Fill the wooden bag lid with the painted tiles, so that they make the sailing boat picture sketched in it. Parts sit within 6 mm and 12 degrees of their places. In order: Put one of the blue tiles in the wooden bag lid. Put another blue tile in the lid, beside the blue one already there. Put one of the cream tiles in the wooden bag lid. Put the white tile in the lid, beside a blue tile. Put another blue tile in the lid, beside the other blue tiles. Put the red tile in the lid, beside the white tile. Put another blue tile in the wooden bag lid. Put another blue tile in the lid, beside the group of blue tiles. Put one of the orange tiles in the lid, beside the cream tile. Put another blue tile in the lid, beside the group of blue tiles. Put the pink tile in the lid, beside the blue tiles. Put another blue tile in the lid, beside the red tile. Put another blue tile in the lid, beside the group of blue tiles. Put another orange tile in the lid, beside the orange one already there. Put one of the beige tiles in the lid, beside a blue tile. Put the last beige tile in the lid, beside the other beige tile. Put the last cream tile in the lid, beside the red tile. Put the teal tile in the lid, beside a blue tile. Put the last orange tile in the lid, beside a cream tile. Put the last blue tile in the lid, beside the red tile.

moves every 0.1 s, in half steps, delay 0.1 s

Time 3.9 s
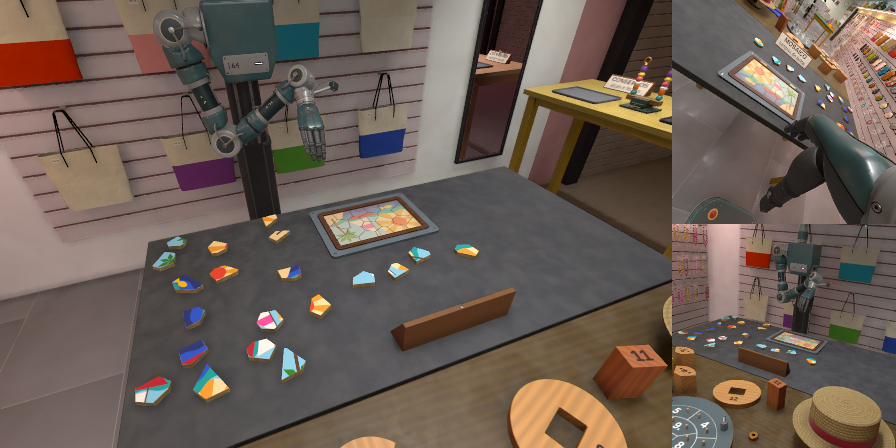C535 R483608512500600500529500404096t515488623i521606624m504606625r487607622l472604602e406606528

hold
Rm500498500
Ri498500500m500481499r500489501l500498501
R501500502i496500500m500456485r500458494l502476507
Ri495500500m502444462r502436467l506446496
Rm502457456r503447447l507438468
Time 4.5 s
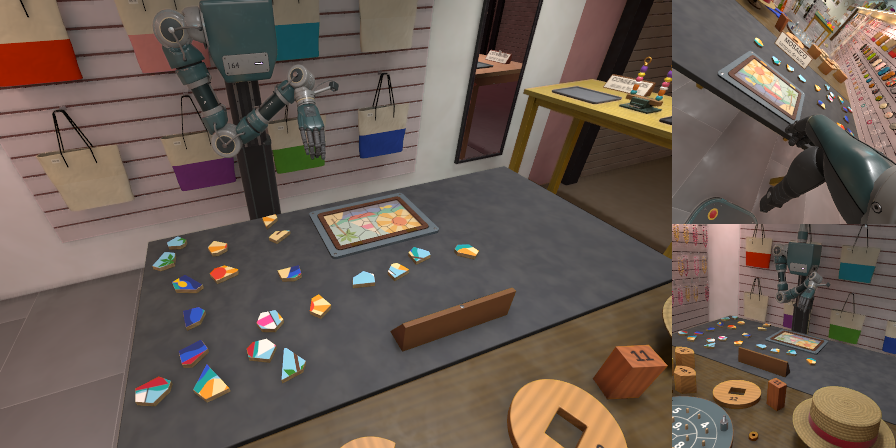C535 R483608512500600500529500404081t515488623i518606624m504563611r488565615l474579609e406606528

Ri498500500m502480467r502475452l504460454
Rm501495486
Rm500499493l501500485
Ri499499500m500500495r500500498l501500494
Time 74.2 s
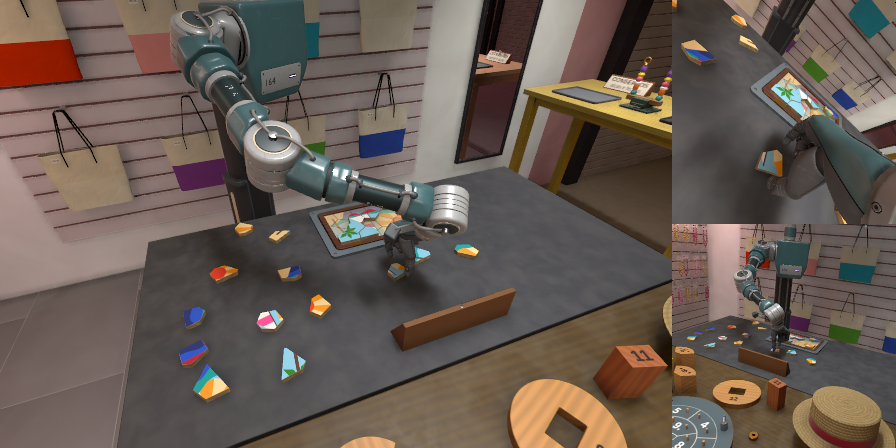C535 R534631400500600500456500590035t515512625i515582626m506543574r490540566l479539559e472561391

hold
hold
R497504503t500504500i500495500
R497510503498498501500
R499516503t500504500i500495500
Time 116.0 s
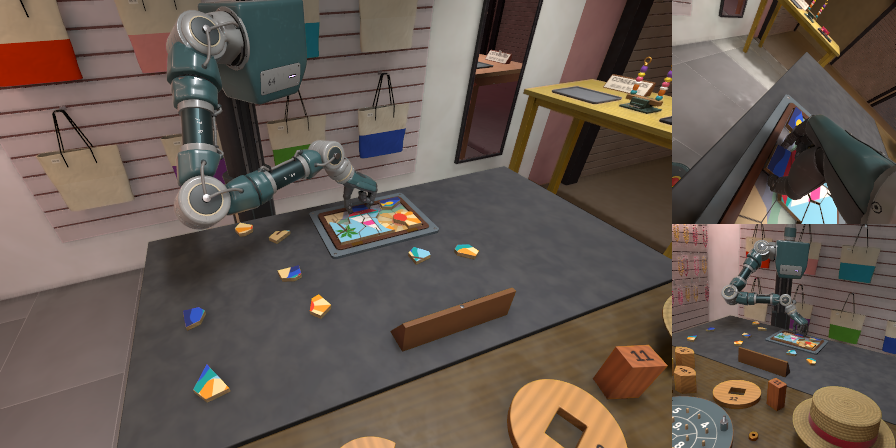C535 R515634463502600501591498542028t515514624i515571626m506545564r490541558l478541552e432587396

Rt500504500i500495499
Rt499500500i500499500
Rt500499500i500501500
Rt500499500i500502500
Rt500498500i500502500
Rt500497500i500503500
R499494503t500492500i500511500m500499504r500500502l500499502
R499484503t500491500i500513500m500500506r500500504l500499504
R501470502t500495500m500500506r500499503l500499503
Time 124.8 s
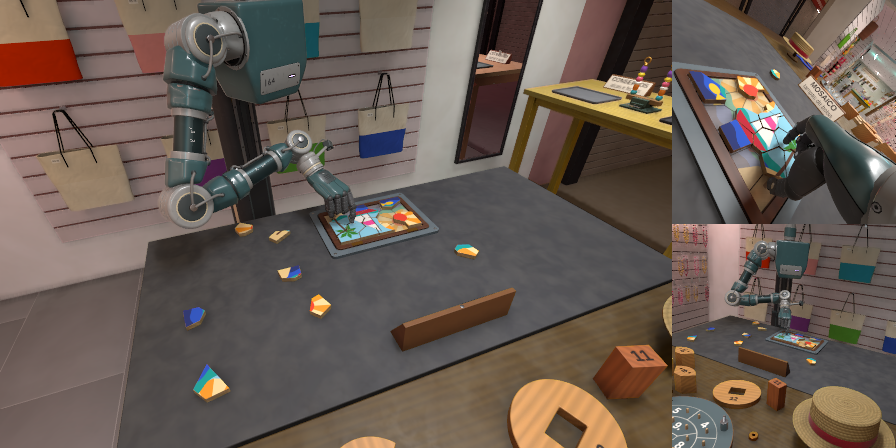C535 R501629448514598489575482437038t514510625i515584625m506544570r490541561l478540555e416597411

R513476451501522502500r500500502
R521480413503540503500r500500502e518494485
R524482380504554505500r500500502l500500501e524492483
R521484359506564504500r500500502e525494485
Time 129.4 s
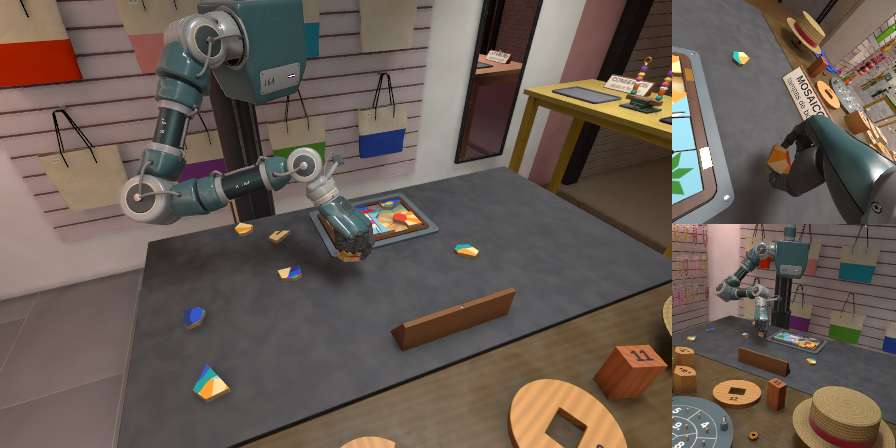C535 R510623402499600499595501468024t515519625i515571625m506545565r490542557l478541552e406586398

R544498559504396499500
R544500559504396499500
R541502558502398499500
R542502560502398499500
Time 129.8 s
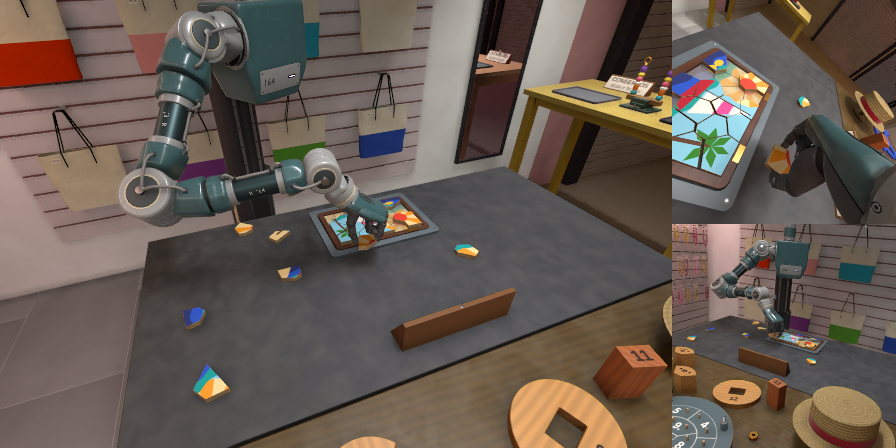C535 R519623414500600499591501541024t515519625i515571625m506545565r490542557l478541552e417579389

R544504559503398501500
R544506561503396501500
R545508563502394499500
R543510563502392499500
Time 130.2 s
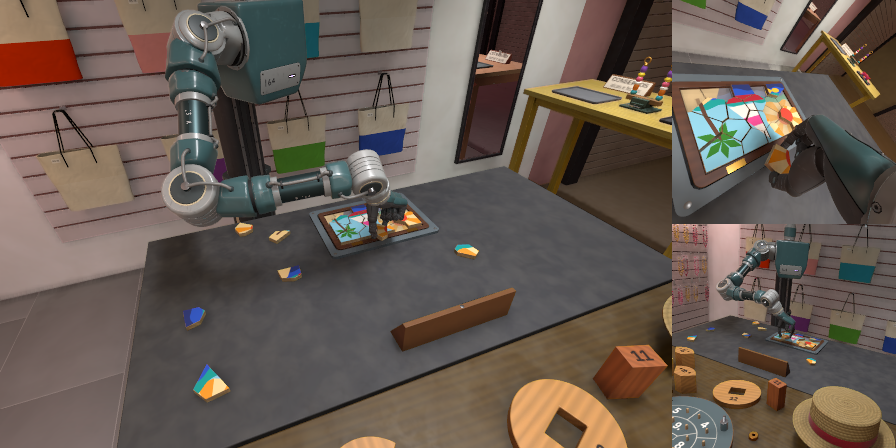C535 R528625426500600499539501592024t515519625i515571625m506545565r490542557l478541552e441578389

R543512563502392499500
R542514562500394500500
R540514556500404500500
R533514548500418500500
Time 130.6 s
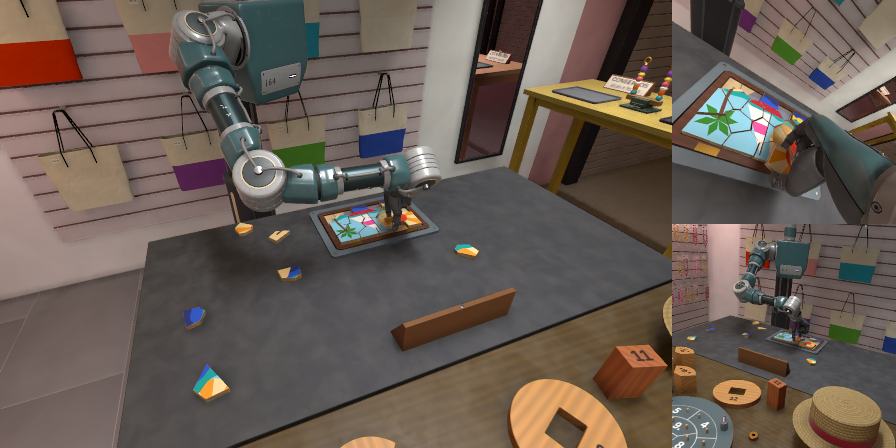C535 R536627438500600500466500594024t515519625i515571625m506545565r490542557l478541552e470574399

R520510533500446500500
R508504518499472498500
R502502506499488498500
hold
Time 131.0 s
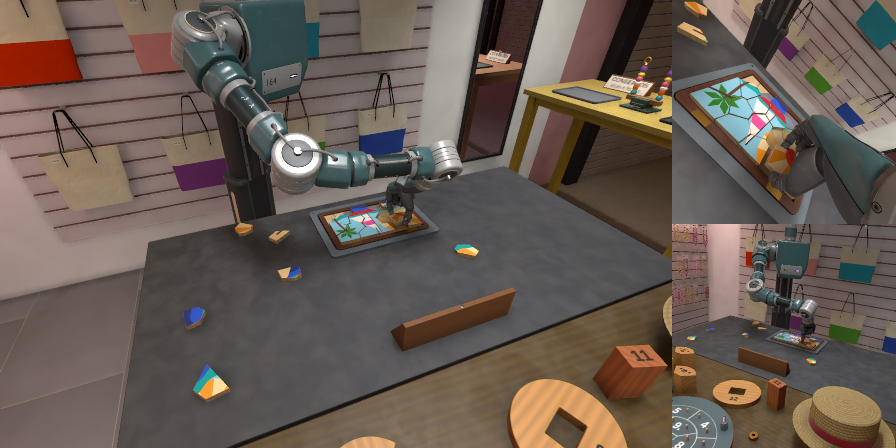C535 R539629443500600500442500582024t515519625i515571625m506545565r490542557l478541552e479572406

hold
hold
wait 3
R499500504494504506500
R498500507487506513500
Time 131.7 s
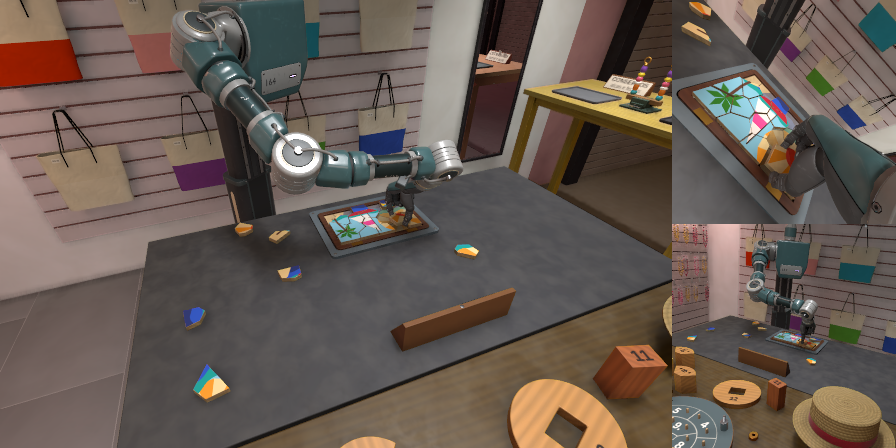C535 R539629443500600500442500582024t515519625i515571625m506545565r490542557l478541552e479572406

R499500509484508516500
R499500509486508513500
R498502507491506510500
R499502503495502504500
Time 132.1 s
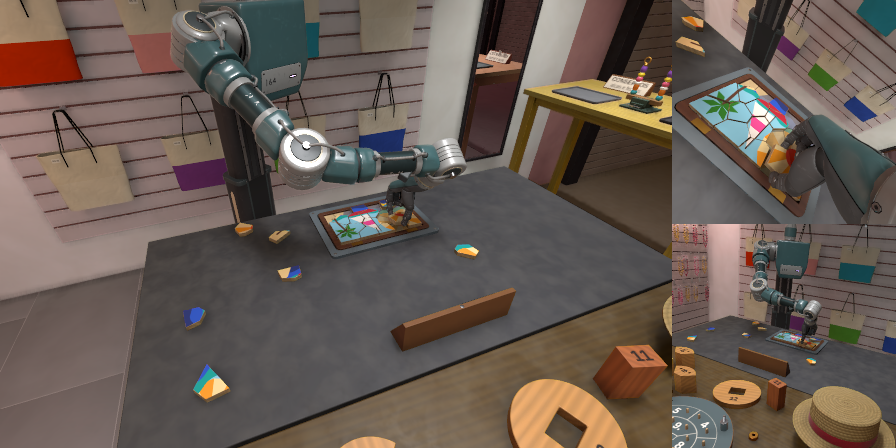C535 R539629444490599490446503584024t515519625i515571625m506545565r490542557l478541552e483570409

R499506503
R499510503
R503508501500498500500
R506502498502496499500
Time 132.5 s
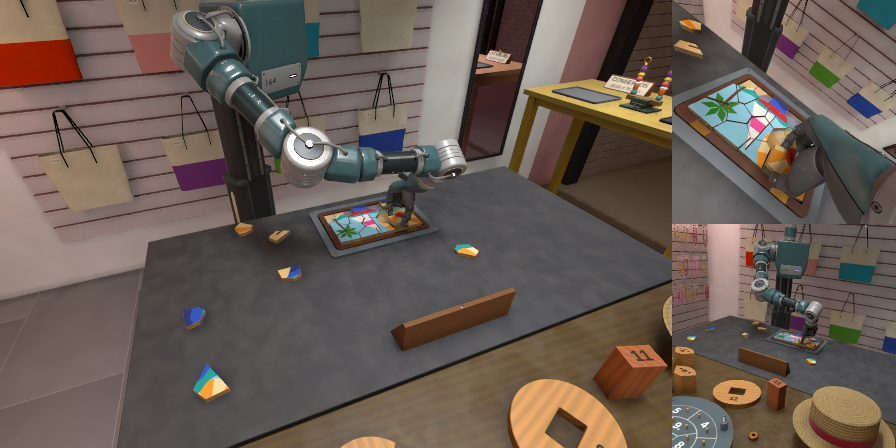C535 R539631444489599489447503585024t515519625i515571625m506545565r490542557l478541552e484571410

R501502497507498491500
R495504498515498482500
R490504495518500479500
R492504496515500482500
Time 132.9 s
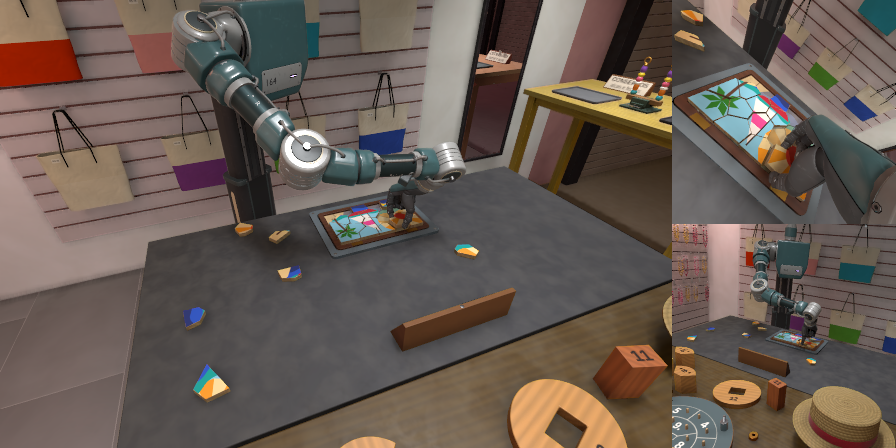C535 R539632443497600496445501584024t515519625i515571625m506545565r490542557l478541552e479573407

R494508500504502488500
R496508506495504491500
R496508508491504493500
R498504505492500494500
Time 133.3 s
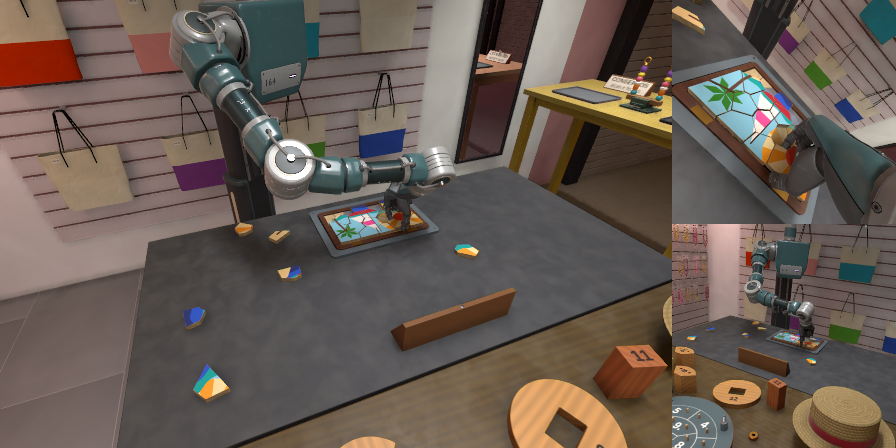C535 R538633443505600498447504585024t515519625i515571625m506545565r490542557l478541552e474575404

hold
R499500503497500499500
R499500503
hold
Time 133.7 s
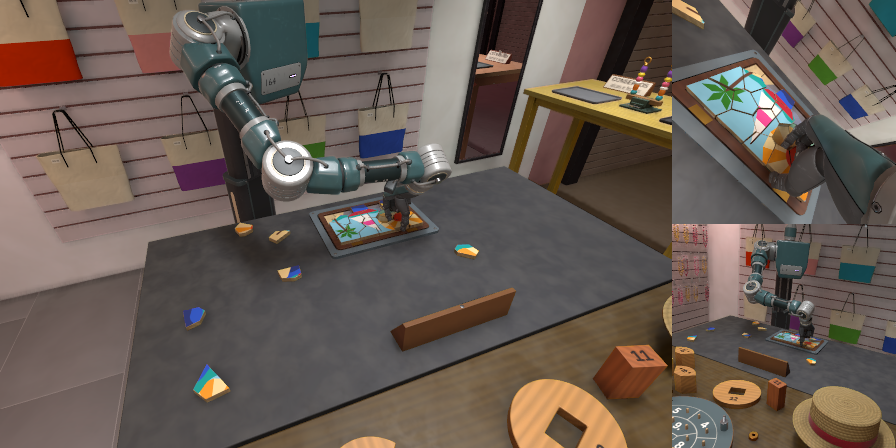C535 R538634443507600495447508584024t515519625i515571625m506545565r490542557l478541552e474575404

Rt501506499i500495499
Rt500502500i500498500
Rt500499500i500501500
Rt500499500i500501500
Rt500498500i500502500
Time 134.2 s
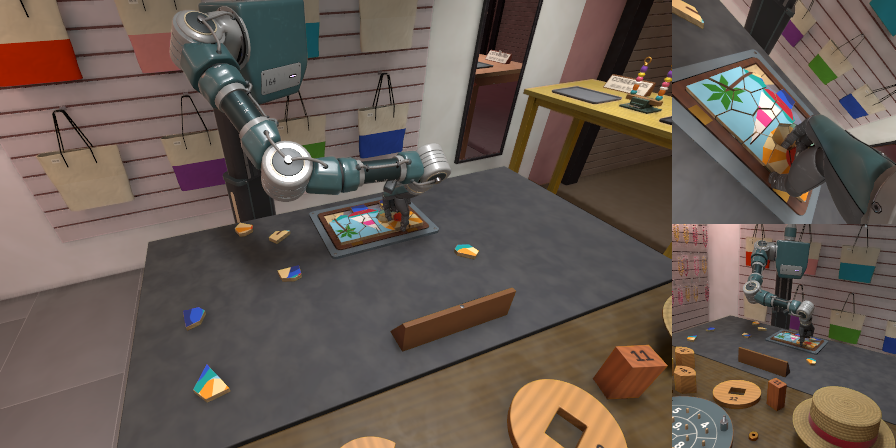C535 R538634443508600495447508584025t515518625i515572626m506545565r490542557l478541552e474575404

Rt500497500i500502500
Rt500496500i500504500
R501492502t500497500i500505500
R501484502
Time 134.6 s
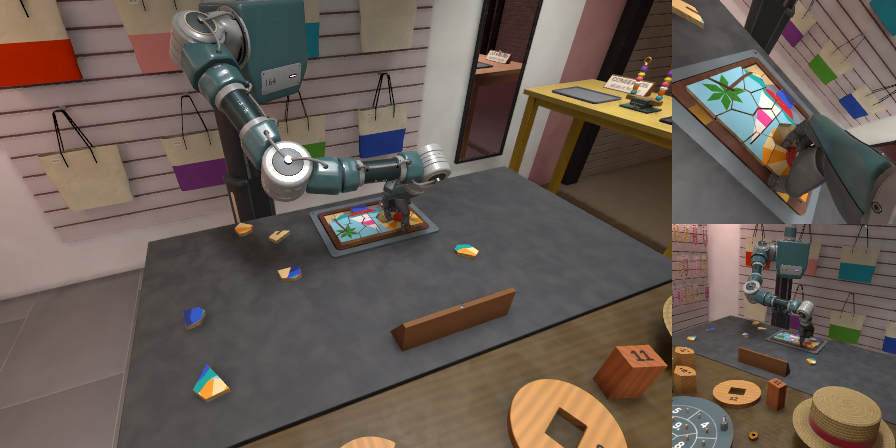C535 R538634443507600495447508584030t515515625i515575626m506545565r490542557l478541552e474575404

R499472503t500501500m500499503r500500502l500500502
R492462503m500499505r500499504l500500503
R475464500501496502500m500500506l501498505
R449472499501490502500m500500506r501497504l500499503
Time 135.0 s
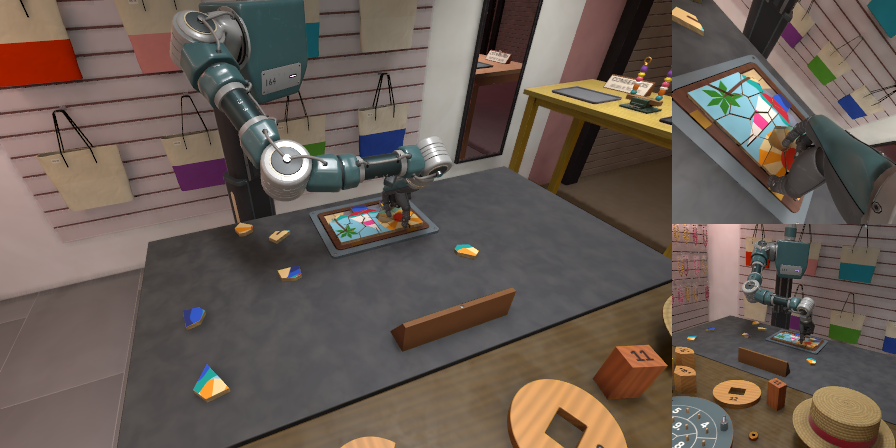C535 R538627443508600495447508584031t515515625i515578626m506544568r490541560l478541555e473573401

R411480495501484504500r500498503e443502456
R379482493501480504500m500499503r500499503l500500502
R359486489502476506500
R353492489502474506500m500500501
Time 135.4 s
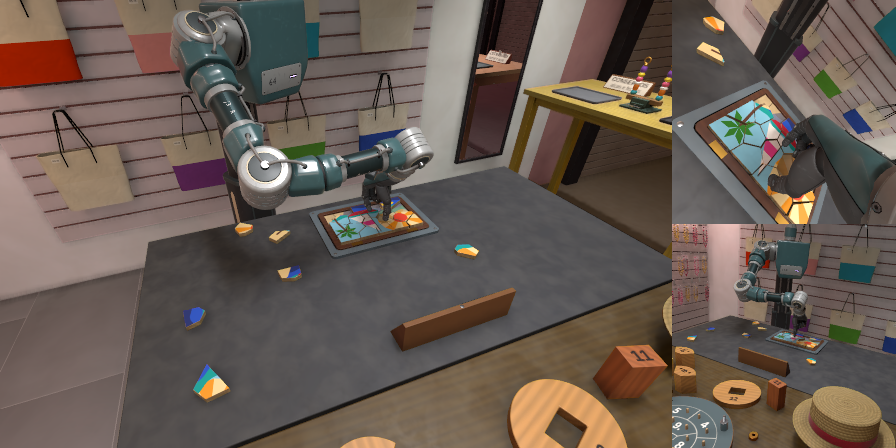C535 R521624441507600496439507579031t515515625i515578626m506544573r490539563l478540557e462574394

R350502488502474506500r500501501
R351512490502474506500r500501501
R351520490501474508500r500501501l501499501
R353526489501474508500r500500501
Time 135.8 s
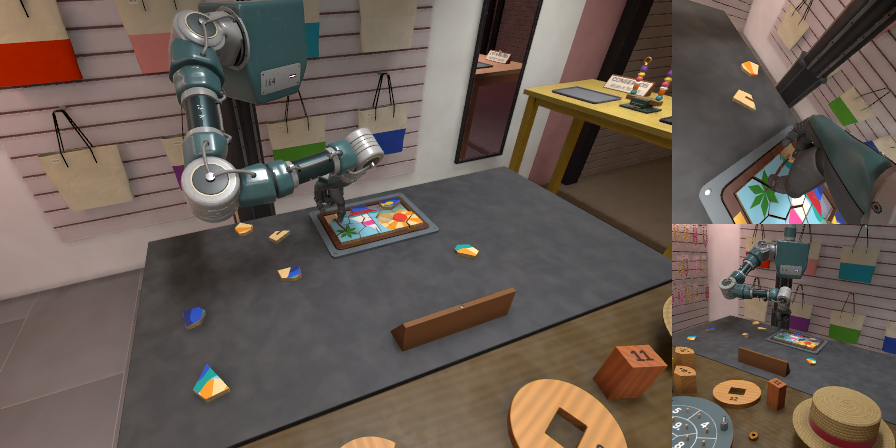C535 R487624438504600499424504564030t515515625i515578626m506544574r490540565l478540559e435574384

R368530491500476506500
R389530492501480504500
R428522495501486504500
R461514498
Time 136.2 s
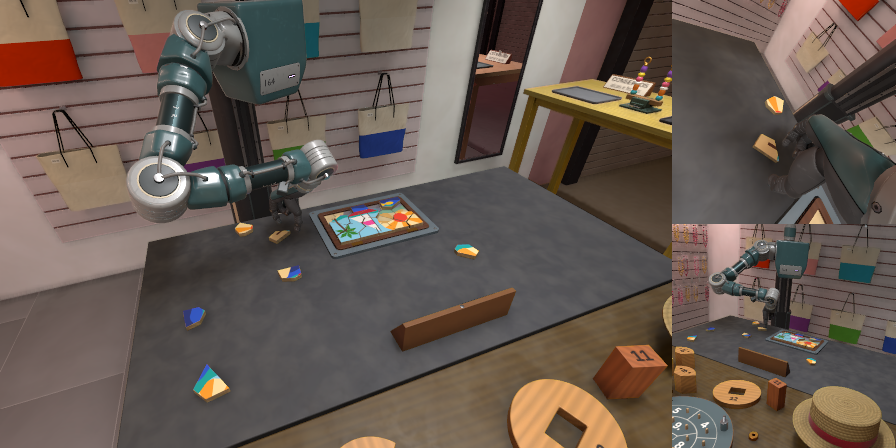C535 R461630436501600500414501551030t515515625i515578626m506544574r490540566l479539560e417570382

hold
R497502503
hold
hold
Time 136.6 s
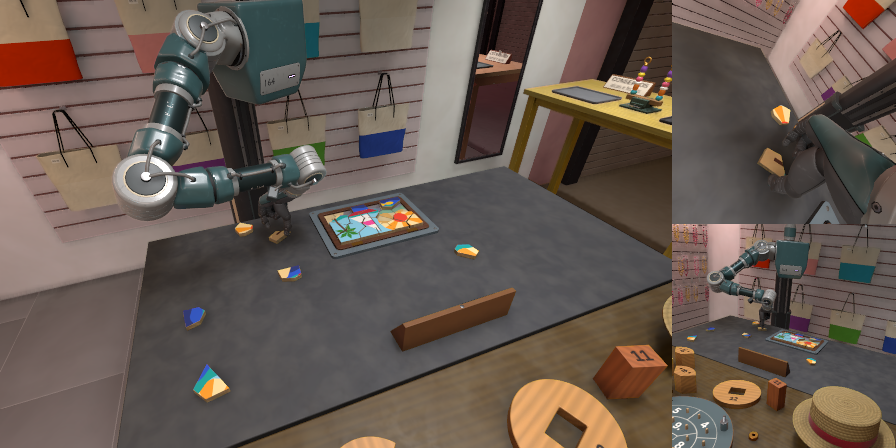C535 R458631435500600500414500550030t515515625i515578626m506544574r490540566l479539560e416570382

hold
R500504500500498500500t500506500i500495500
R500510500
R500516500i500495500
R501520502t500505500i500494500
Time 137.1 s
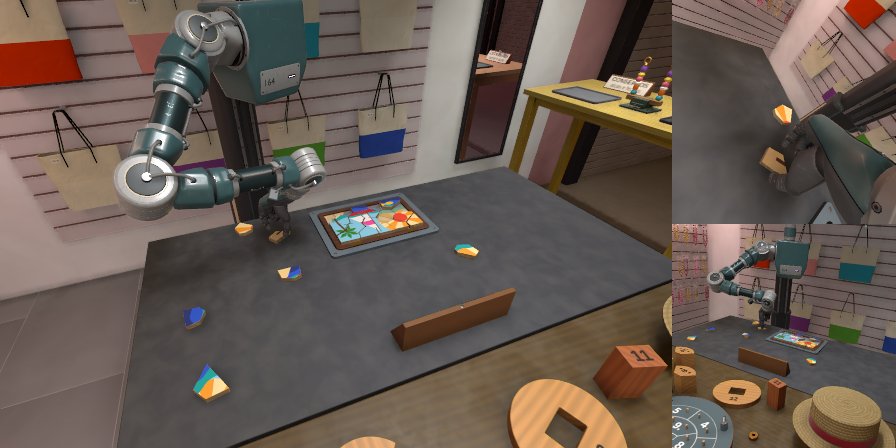C535 R458633435500600500413500549023t515520625i515574626m506544574r490540566l479539560e416571382

R501518502t500505500
R499512503t500505500i500494500
Rt500506500i500494500
Rt500506500i500494500
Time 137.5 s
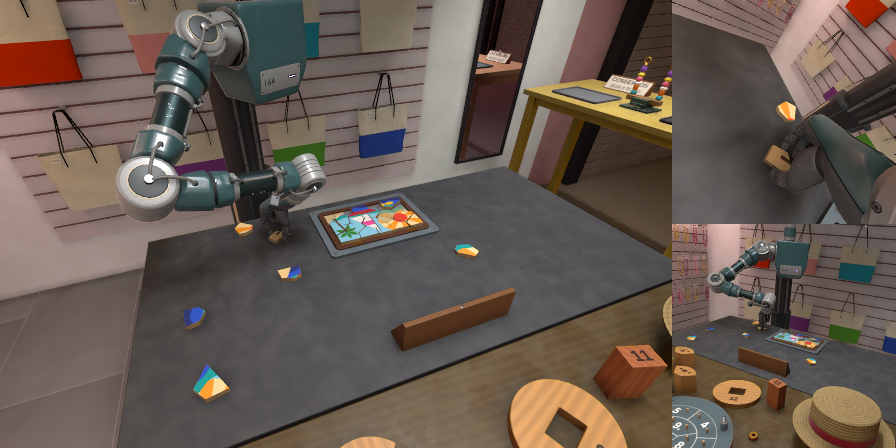C535 R458636435500600500413500549016t515525625i515568626m506544574r490540566l479539560e416571383

Rt500504499i500496499
Rt501508498i501493498m500500497r500501498l500500498
R501494504r500500497
R501484504t501510498i501491498m500500497l501500497
R501468504m500500497r500500497
R501458504500504500500m500500497r500500497l501501497
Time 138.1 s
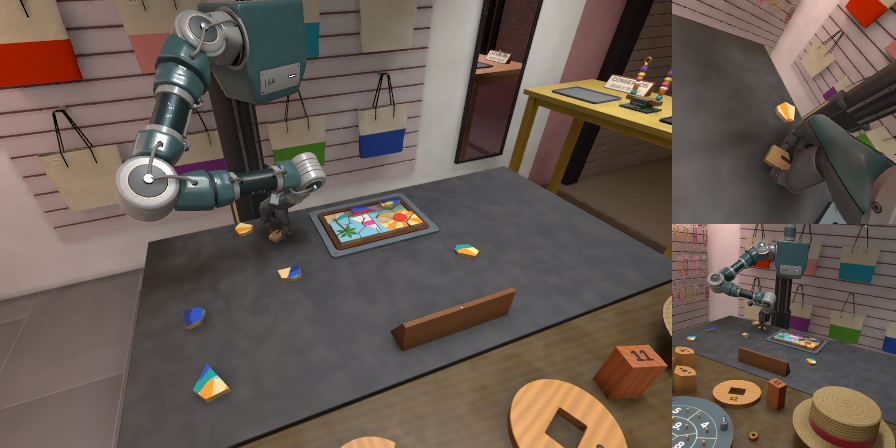C535 R458634435500600500413500549014t515526625i515567626m507544571r490540563l479539557e416570382

R513462508500522500500
R526474514500544500500m500500497r500500497l500500498
R543484525498574501500m500500497l500500498
R556488534498598501500
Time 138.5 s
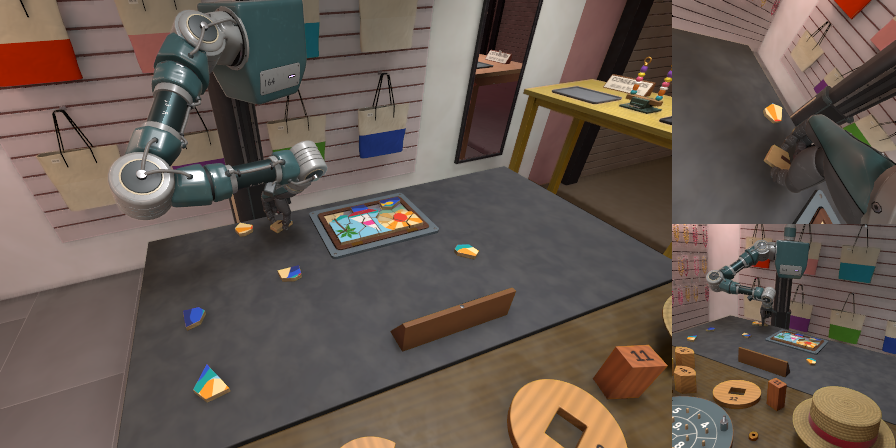C535 R462627437500600500426500567014t515526625i515567626m507544567r490540560l479540554e414569382

R564490537499612498500t500510498m500501498r500501498l500501499
R566494539499618498500
R566500539499620498500
R566504539499618498500
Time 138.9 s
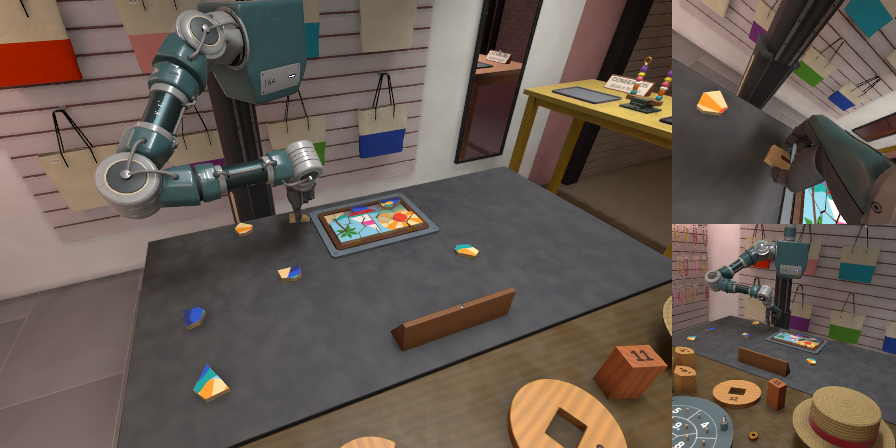C535 R475625444499600499497501600015t515526625i515567626m507545565r490541558l479540553e407571384

R564508537499612498500t501509498i501490498r499502499l500501499
R561512536499608496500
R554514534499598496500
R546512531499584496500
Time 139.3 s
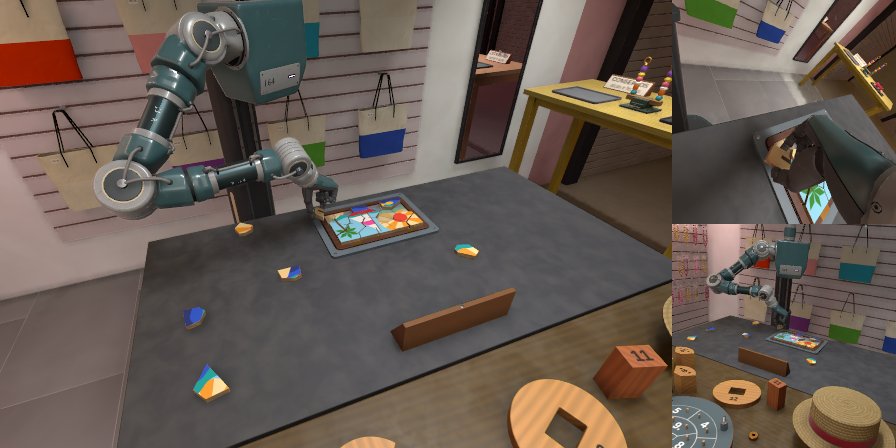C535 R488627451499600500569501573015t515526625i515567626m507545565r490542557l478541552e402580394

R533510522499558498500
R519506512499532498500
R508504506497514499500
R501502504
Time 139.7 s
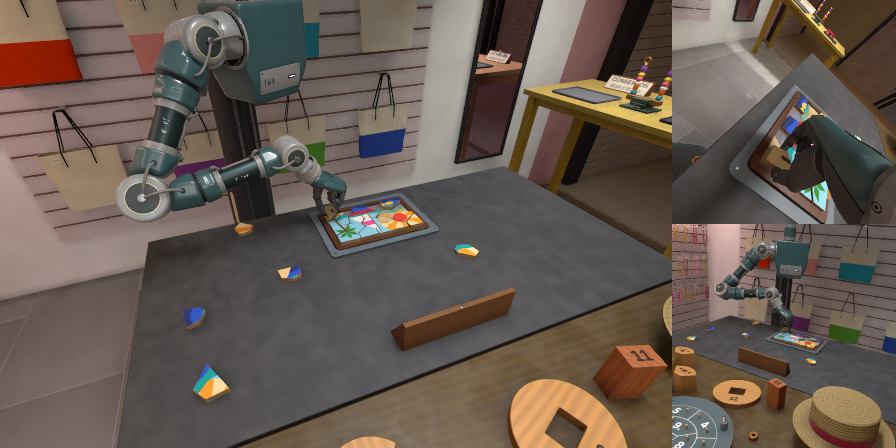C535 R494629454500600501590500543015t515526625i515567626m507545565r490542557l478542552e401588403

hold
hold
hold
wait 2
R501500502504500507500
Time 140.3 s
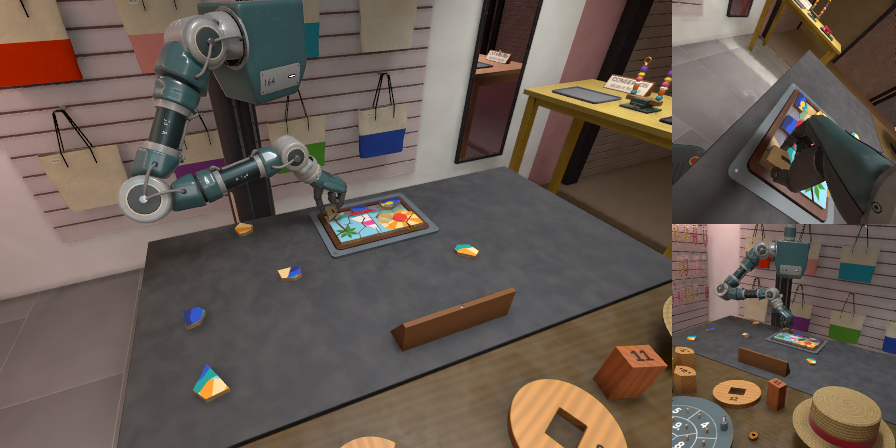C535 R494629454500600500591500542015t515526625i515567626m507545565r490542557l478542552e401588403

R503500501509502514500
R504500501513502519500
R505502502513502519500
R503502503508502512500
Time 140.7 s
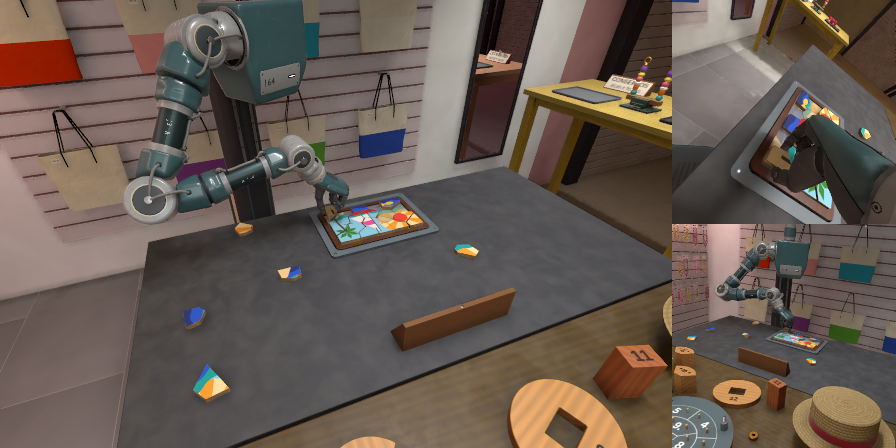C535 R494629454490599507591506542015t515526625i515567626m507545565r490542557l478542552e404588402

R501504504
R499506503501500502500
R501510502
hold
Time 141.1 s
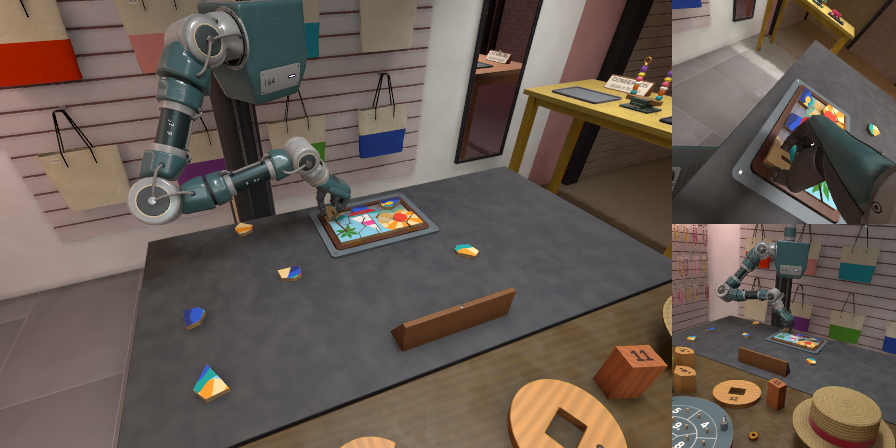C535 R494631455486599510590509542015t515526625i515567626m507545565r490542557l478542552e407589402

R502504499497498499500
R499502503492498488500
R493504504488500477500
R490502508488500477500
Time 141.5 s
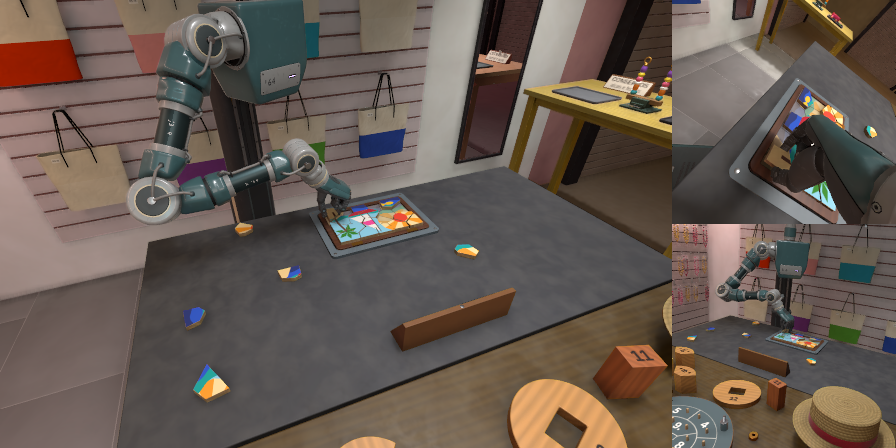C535 R494631454494600505591504542015t515526625i515567626m507545565r490542557l478542552e403588403

R492502507490500482500
R499506504492500494500
R503510503491500505500t500509498
R507508502493498511500
